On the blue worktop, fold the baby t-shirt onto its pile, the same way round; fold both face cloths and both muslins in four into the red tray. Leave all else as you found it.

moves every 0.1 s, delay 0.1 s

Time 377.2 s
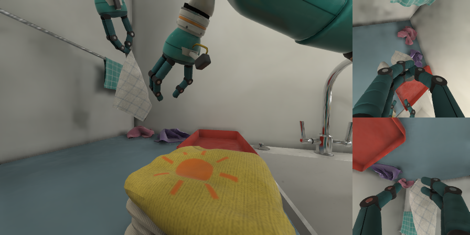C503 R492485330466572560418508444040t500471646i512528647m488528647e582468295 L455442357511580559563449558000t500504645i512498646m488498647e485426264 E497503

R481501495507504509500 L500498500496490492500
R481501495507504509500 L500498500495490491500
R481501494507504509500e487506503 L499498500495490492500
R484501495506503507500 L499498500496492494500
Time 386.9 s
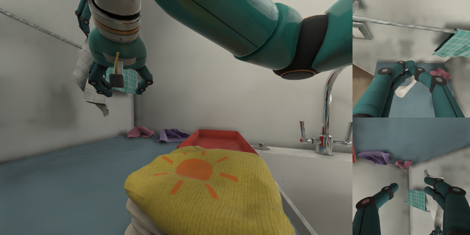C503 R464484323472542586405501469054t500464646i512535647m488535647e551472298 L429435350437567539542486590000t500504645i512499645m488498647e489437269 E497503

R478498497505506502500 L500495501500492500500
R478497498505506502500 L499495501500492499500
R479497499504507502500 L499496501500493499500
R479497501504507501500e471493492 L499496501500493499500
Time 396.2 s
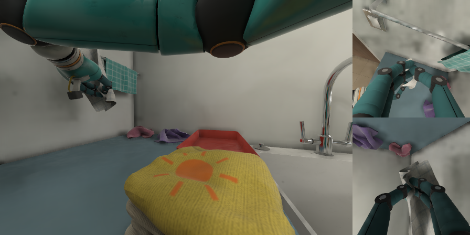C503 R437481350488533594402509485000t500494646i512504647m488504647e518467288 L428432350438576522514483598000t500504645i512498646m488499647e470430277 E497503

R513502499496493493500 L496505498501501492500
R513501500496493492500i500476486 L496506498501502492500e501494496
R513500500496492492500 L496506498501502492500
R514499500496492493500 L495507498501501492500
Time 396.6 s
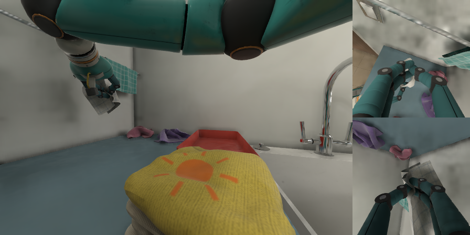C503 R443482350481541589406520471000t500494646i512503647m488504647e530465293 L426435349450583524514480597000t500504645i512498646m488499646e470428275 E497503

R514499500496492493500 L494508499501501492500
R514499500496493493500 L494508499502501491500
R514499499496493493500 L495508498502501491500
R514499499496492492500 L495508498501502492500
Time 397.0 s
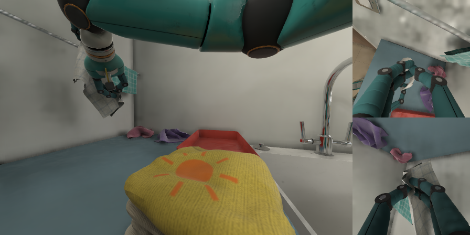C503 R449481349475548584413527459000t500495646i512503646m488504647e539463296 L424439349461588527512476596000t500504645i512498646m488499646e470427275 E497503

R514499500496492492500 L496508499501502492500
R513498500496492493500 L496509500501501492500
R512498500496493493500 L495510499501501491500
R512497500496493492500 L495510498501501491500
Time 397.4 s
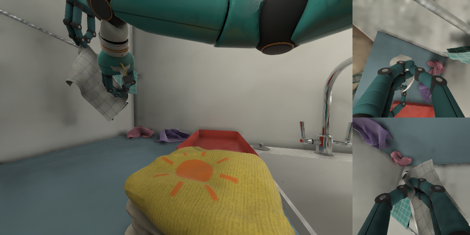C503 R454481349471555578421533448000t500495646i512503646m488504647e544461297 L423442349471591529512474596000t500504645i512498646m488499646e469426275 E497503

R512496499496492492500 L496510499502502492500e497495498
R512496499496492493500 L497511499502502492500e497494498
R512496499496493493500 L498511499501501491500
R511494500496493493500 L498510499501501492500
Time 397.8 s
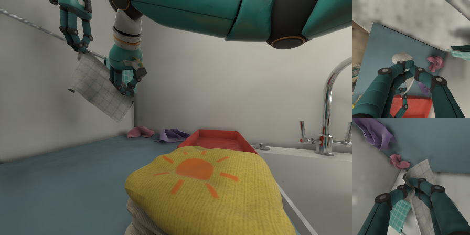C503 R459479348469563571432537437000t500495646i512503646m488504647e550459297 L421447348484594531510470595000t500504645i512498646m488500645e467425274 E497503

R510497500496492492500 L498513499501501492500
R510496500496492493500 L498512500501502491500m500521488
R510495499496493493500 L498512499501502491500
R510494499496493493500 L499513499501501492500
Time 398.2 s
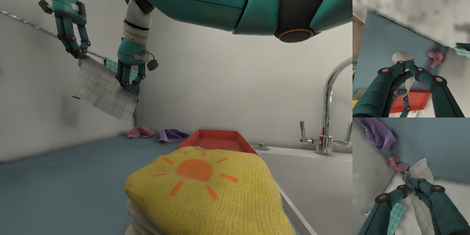C503 R464477348468571562445540426000t500495646i512502646m488504647e554455297 L421453348498594533508467594000t500504645i512498646m488500645e465424275 E497503

R509494499496492492500 L499513499501501492500
R508494500496492492500 L499513500501501492500
R507494499496492493500 L499513500501502492500
R507494499496493493500 L500513500501501494500
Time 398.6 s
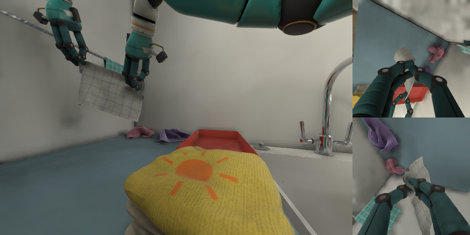C503 R467475347469578555458541419000t500495646i512502646m488504647e554453296 L421458348508594534506465594000t500504645i512498646m488500645e464424275 E497503

R508494500496493492500 L501513500501501496500e499499500
R507494499496492492500 L502513500500501497500
R506494499496492493500 L503513499500500497500
R505494499497492493500 L503514500500500497500
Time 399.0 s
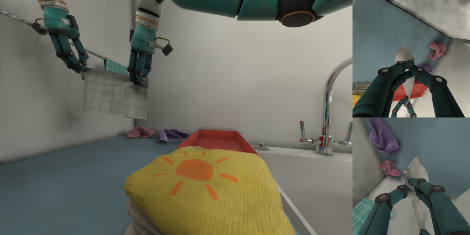C503 R470472346472585545474539412000t500495646i512501645m488504647e552449295 L422464348516592535505464593000t500504645i512498646m488500645e464425276 E497503

R505494499497493493500 L503513500500501497500
R504495499497494494500i500479488 L503510500500501497500
R503496499498496495500 L502508500
L501504500500500499500
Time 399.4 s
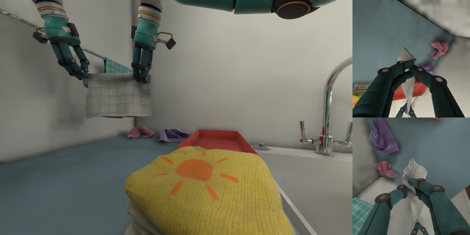C503 R472470345476589539487536408000t500495646i512501645m488504647e550446294 L423469348520592535504464593000t500505646i512498646m488500645e465426276 E497503

hold
hold
R500500500 L500500500
hold
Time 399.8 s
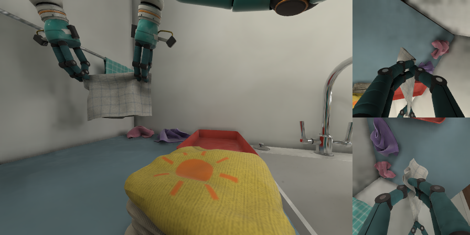C503 R473470345477590538488536408000t500495646i512501645m488504647e549446294 L423470348520592535504464593000t500505646i512498646m488500645e465426276 E497503

hold
R500500500499499500500
hold
R500500500500500500500
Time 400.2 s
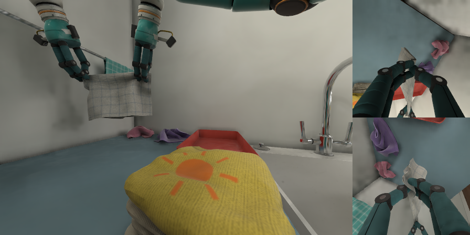C503 R473470345477590537488536407000t500495646i512501645m488504647e549446294 L423470348520592535504464593000t500505646i512498646m488500645e465426276 E497503

hold
hold
hold
hold
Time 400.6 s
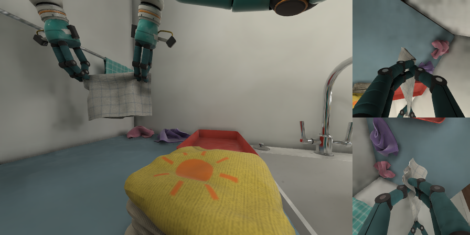C503 R473470345477590538488536407000t500495646i512501645m488504647e549446294 L423470348520592535504464593000t500505646i512498646m488500645e465427276 E497503

hold
hold
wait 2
B500501499
B498503495
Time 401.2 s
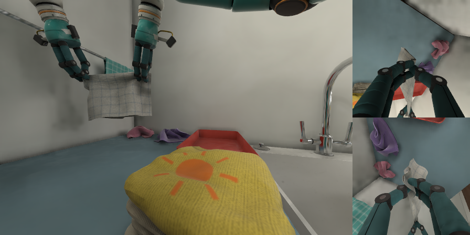C503 R473470345477590538488536407000t500495646i512501645m488504647e549446294 L423470348520592535504464593000t500505646i512498646m488500645e465427276 E497503

B495508487
B492514479
B490519471
B488524465
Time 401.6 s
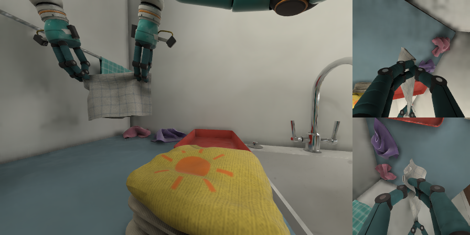C503 R473470345477590538488536407000t500495646i512501645m488504647e549446295 L423470348520592535504464593000t500505646i512498646m488500645e465426277 E497503

B486528459
Lt500471480 B484531454
B483534450
B482536447
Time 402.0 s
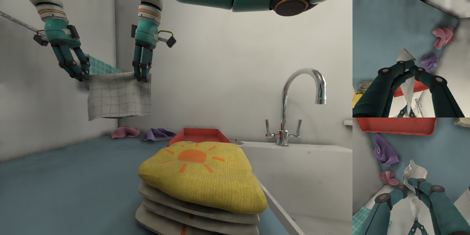C503 R473470345477590538488536407000t500494646i512501645m488504647e549446296 L423470348520592535504464593000t500505646i512499646m488500645e465427277 E497503

B481537445
B481537444
B482537445
B482536447
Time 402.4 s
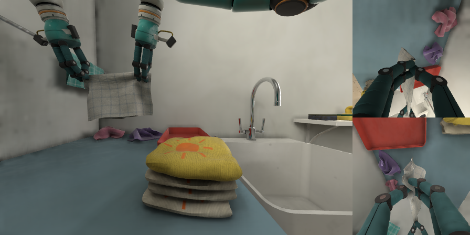C503 R473470345477590538488536407000t500494646i512501645m488504647e549446296 L423470348520592535504464593000t500505646i512499646m488500645e465427277 E497503

B483534451
B484531454
B486527460
B488523465
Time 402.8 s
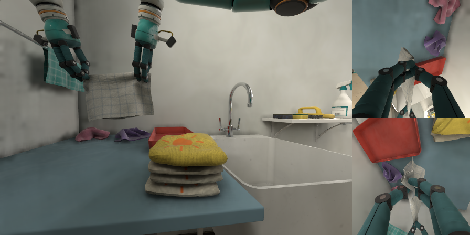C503 R473470345477590538488536407000t500494646i512502645m488504647e549446296 L423470348520592535504464593000t500505646i512500646m488499645e465427277 E497503

B491518472
B493513480
B496508488
hold
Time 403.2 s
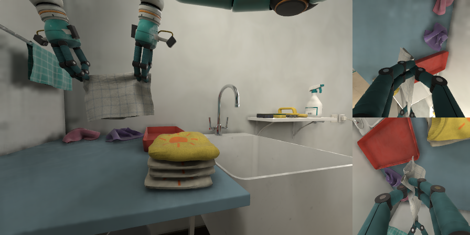C503 R473470345477590538488536407000t500494646i512502645m488504647e550446295 L423470348520592535504464593000t500505646i512500645m488499646e465427277 E497503

hold
B500500500
hold
hold
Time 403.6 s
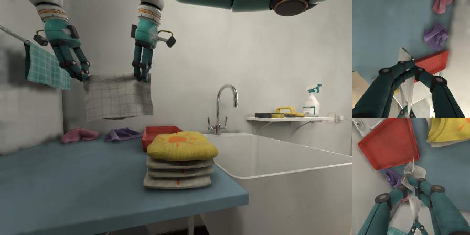C503 R473470345477590538488536407000t500494646i512502645m488504647e549446294 L423470348520592535504464593000t500505646i512500645m488499646e465426276 E497503

hold
hold
hold
hold
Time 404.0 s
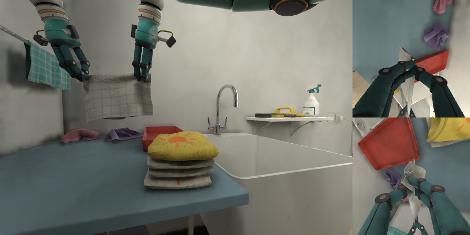C503 R473470345477590538488536407000t500494646i512502645m488504647e549446294 L423470348520592535504464593000t500505646i512500645m488499646e465426276 E497503

hold
hold
hold
hold
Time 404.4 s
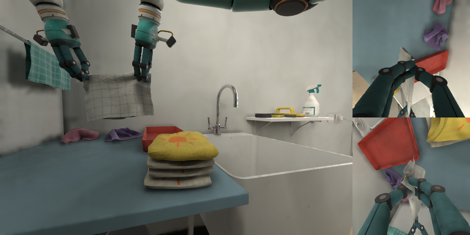C503 R473470345477590538488536407000t500494646i512502645m488504647e549446294 L423470348520592535504464593000t500505646i512500645m488499646e465426276 E497503

R495506498500503500500 L496507503500503501500
R489513495499506500500 L491514507500506503500
R482522492499510500500 L484523511500509504500
R478527490499513500500 L480528514500512505500
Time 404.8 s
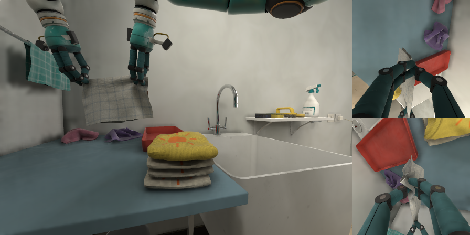C503 R468475343480590539480535408000t500494646i512502645m488503647e545448294 L420475351519592533513464592000t500505646i512500645m488499646e461430280 E497503

R476530489499514499500 L480531515500513505500
R477528489499514499500 L481529514500513505500
R482522491499511500500 L484524511500511505500e482512509
R487516494499508500500 L488518508500507504500
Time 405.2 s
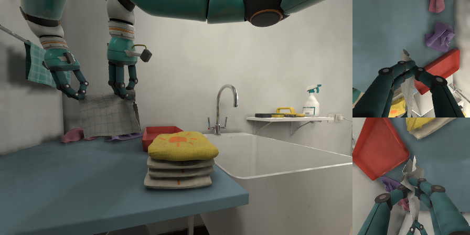C503 R459487339489591540463534413000t500494646i512502646m488503647e535452293 L412488356519594530532466588000t500505646i512501645m488498646e453437285 E497503

R494509497500505500500 L494509505501503502500
hold
hold
Lm500523486
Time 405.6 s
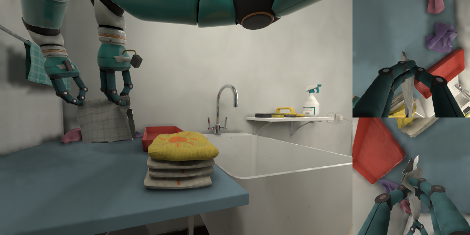C503 R457489338491591541459534415000t500494646i512502646m488503647e532453292 L411490358518594530536466587000t500505646i512501645m488498646e451438286 E497503

hold
hold
hold
hold
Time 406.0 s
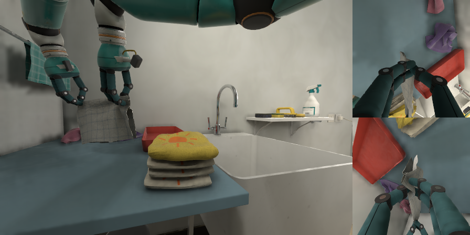C503 R457490338491591541459534415000t500494646i512502646m488503647e533453292 L411490358518594530536466587000t500505646i512501645m488498646e451438286 E497503

hold
Le497492497
Re501498500 Le493485494
Le492483493
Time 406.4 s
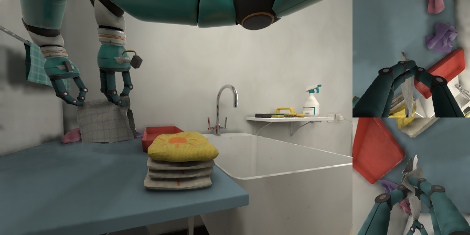C503 R457490338491591541460534415000t500494646i512502646m488503647e532453292 L411490358518594530535465587000t500505646i512501645m488498646e450435285 E497503

L499502499e490486495
Le493488495
hold
hold
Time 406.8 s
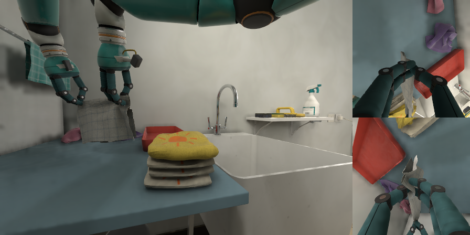C503 R457489338491591541459534415000t500494646i512502646m488503647e533453292 L411490358518594530536465587000t500505646i512501645m488498646e448431283 E497503

hold
hold
hold
hold
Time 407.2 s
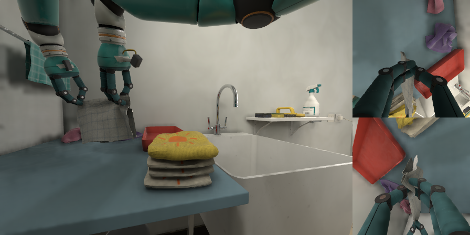C503 R457489338491591541459534415000t500494646i512502646m488503647e533453292 L411490358518594530536465587000t500505646i512501645m488498646e448430283 E497503

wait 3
R501504500 L499505500
R501510500 L499510500
R501516499501500499500 L499516499501500500500e508511505
R501518499502500499500 L499518499502500500500e510516508
R500517497 L498518497501500499500e508514506
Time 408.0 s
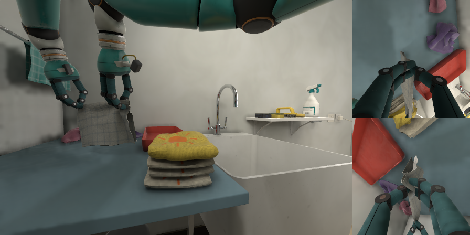C503 R457494338492591542459535416000t500494646i512502646m488503647e533455293 L411494357518593530536465587000t500505646i512501645m488498646e449433284 E497503

R500516494 L497517494500500498500e505513506
R497510489501500500500 L495510489500500498500e503506502
R495511483 L493511483499500497500e500502501
R493508481 L491507482e497493498
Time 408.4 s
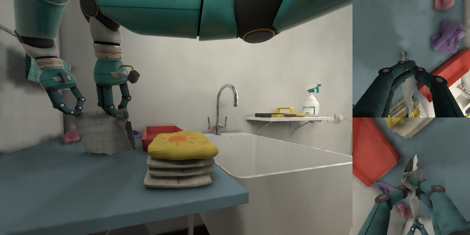C503 R456501334492590543459537416000t500495646i512502646m488503647e533458293 L409501354521593531535463586000t500505646i512501645m488498646e451438286 E497503

R494513482499500500500 L491513482499500498500e497498499
R495510484 L492510483499500498500e498501501
R495510484499499500500 L493510484498500498500e498502501
R495511483 L494511484
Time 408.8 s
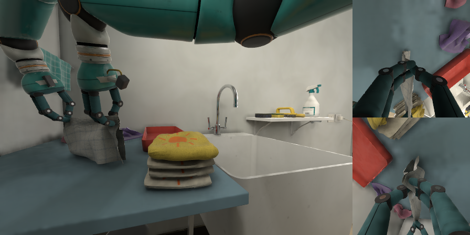C503 R453504328492590543459537416000t500495646i512502646m488503647e532460294 L406505347524592530534463586000t500505646i512501645m488498646e451437286 E497503

R495511483499500500500 L493510484499500499500
R495512484 L493512484498500499500
R495512485499500500500 L493512484498500498500
R495512485 L494512485e499507503
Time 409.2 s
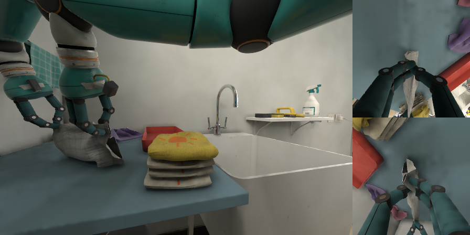C503 R449510320492590542459536416000t500494646i512502646m488503647e529464293 L403511340526593527534465587000t500505646i512501645m488498646e449438286 E497503

R495512485499499501500 L494512485499500500500e500505502
R496512485498499501500 L494512485e500505502
R496512485 L494512485499500500500e497504502
R495515485 L494515486e497504502
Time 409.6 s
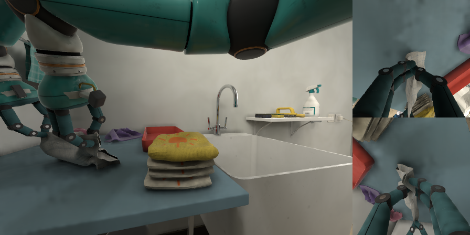C503 R447516314491591541459534415000t500494646i512502646m488503647e527467292 L400516333527593526534465587000t500505646i512501645m488498646e449441287 E497503

R495514486499500500500 L493514486499499500500
R496514486498500500500 L494513486498499500500
R496513486 L495512487499500501500
R496515487 L495514487499500501500e500511504
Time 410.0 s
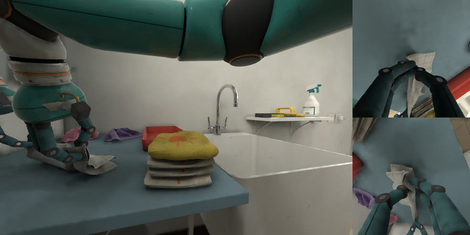C503 R444521308490591540459533415000t500494646i512502646m488503647e525470292 L398522327526593525534467588000t500505646i512501645m488498646e448442288 E497503

R496515487498499501500 L494515487498500501500e502518506
R496515487 L494515488e501516505
R497515488498500501500 L495515489498500501500
R497512491 L496512491
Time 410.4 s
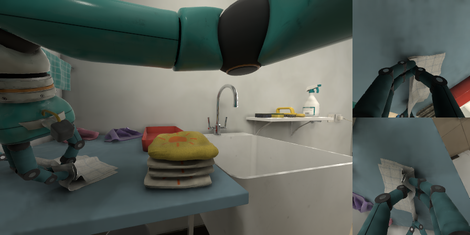C503 R442528302489592538459531414000t500494646i512502646m488503647e523474291 L395528322525594523535469588000t500506646i512501645m488498646e448448290 E497503

R498509493498500500500 L497509493
R500505496 L498505496
hold
R501500500
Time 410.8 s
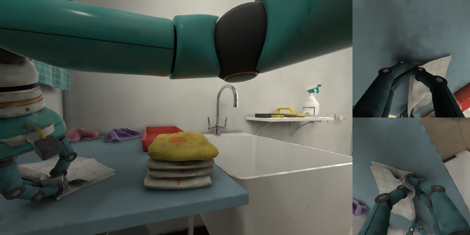C503 R441531300489593536459529414000t500494646i512502646m488503647e522476290 L394532319525594522535470589000t500506646i512501645m488499646e448450291 E497503

hold
R501500500500499500500t500529481i500478488m500478487 Lt500471480i500518489m500522487
R500501498t500517489i500490494m500490493 L499501499t500484488i500506495m500510493
R500501497t500490498i500514500m500514499 L498502497t500510498i500483501m500485500
R500501496t500472500i500526501m500525500 L498501496t500525500i500468503m500471501
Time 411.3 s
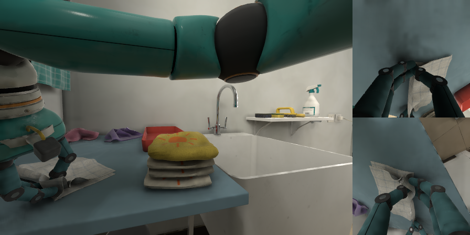C503 R441532300489592536460529413000t500494646i512502645m488503647e522476290 L394532319525594522535470589000t500506646i512501644m488499646e447450291 E497503

R499500496t500468500i500535502m500532500 L498500495t500530501i500466504m500471501
R498499496t500474501 L499499495t500526501i500471502m500474500
R498500495t500489500i500523501m500513500 L498499496t500513500i500485500m500487500
R498500495i500519501 L498499496499500500500t500504500i500488500
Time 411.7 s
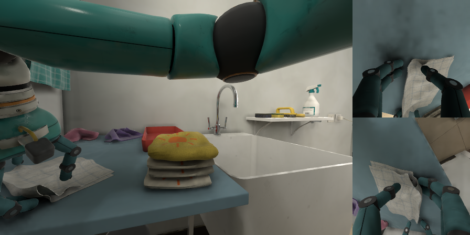C503 R440531298489592537460529413045t500466645i512524645m488531647e521476290 L393532317525594522535470589044t500532646i512473646m488471647e447450291 E497503

R498500494i500519501e497496499 L498499496i500491500
R497500494t500501500i500517501 L499498496i500492500
R498499495i500516502 L498497495
R498497495 L498496495i500497501
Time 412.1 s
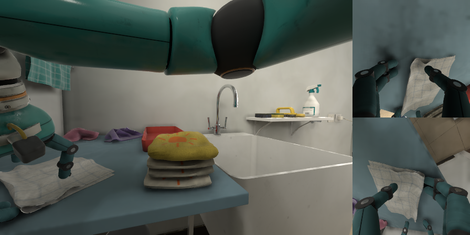C503 R440530296489593536460529413055t500463645i512535645m488536646e520474289 L393531316524595521535471589056t500537646i512463646m488464647e447449291 E497503

R497496494 L498494495i500502501
R497493493i500508501 L498492494i500504500e497490497
R497490493i500503501 L498490494e495484495
R497488494i500493500 L498488494i500503500e495481494
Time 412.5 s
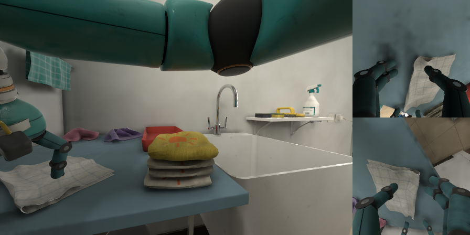C503 R439528294489593536460529413061t500463645i512547647m488536646e519473289 L392529313525595521535471589057t500537646i512462647m488464647e446447290 E497503

R498488495i500489500 L498488494e497485495
R499492497i500490499 L498492496
R499496499i500494500 L499496499
Ri500497500
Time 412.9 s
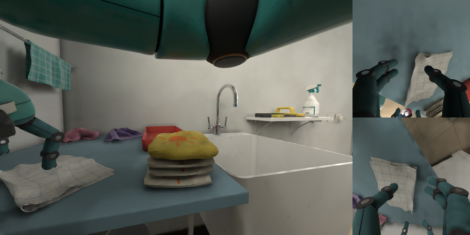C503 R438523292489592536460529413057t500463645i512539647m488536646e518471288 L391524311524595521535471589055t500537646i512464647m488464647e445440288 E497503

hold
R500499500 L500499500
R501495501 L500495501e499495498
R501489502 L501490502499500500500e500488495
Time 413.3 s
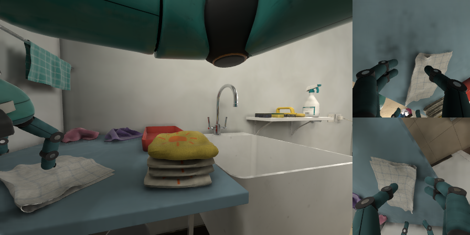C503 R438523291489593536460529413055t500463645i512536647m488536646e518471288 L391523311525595521535471589055t500537646i512465647m488464647e445441288 E497503

R502484504499500501500 L502484504e499481492
R502480506498500501500e504494502 L503480506498500500500e499478490
R503480509e505491503 L503480508498500501500e500480490
R504481511498500500500 L504481510e502487493
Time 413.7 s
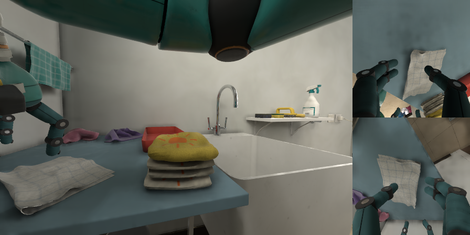C503 R439515294488593534460527413055t500463645i512536647m488536646e520467289 L392516314524595519535473590055t500537646i512465647m488464647e444432284 E497503

R505481513 L505481513499500501500e504488493
R506483515499500501500 L506483515e503490494
R506487514499500501500 L505487514499500500500e501495497
R504491511 L504491511499500500500e500495497
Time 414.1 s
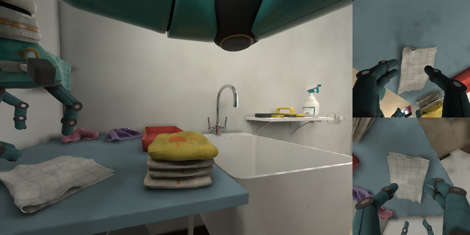C503 R441508300487594532460525412055t500463645i512536647m488536646e523463290 L394508319523596518536475590055t500537646i512465647m488464647e445428281 E497503

R502496505 L502496506
hold
hold
hold
R501501504499497498500t500497500i500502500m500502500 L502500500499499500500t500503500i500497500m500497500
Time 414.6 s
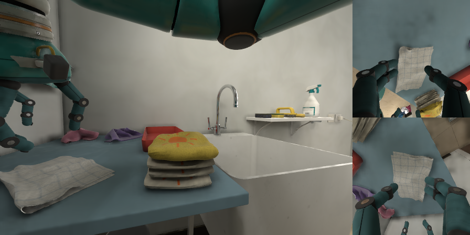C503 R442507301487594532460525412055t500463645i512536647m488536646e524463291 L395507321523596517536475590055t500537646i512465647m488464647e445427281 E497503

R503503507498494497500 L505499501499497500500e509506503
R505504511497490495500m500502500 L508499501499496500500m500498500e512508504
R507504514496487494500t500499500 L511500501498495499500t500501500i500499500e515508503
R507504515495486493500m500501500 L512499501498494499500e514503500
